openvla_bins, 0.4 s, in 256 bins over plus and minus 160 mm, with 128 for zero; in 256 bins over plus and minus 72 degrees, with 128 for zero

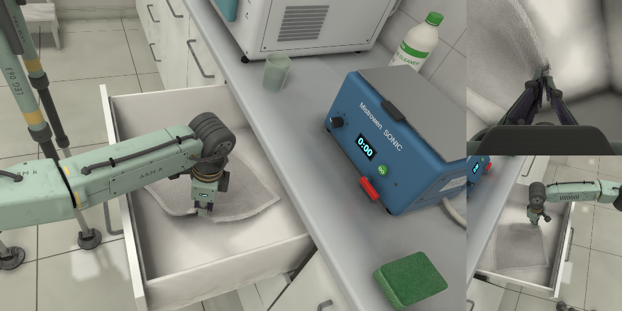R -71 125 756, -13 64 76, -9 75 -65, 5. Camera 1380, 14 -65 -75

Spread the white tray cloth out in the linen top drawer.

105 80 135 133 100 96 0
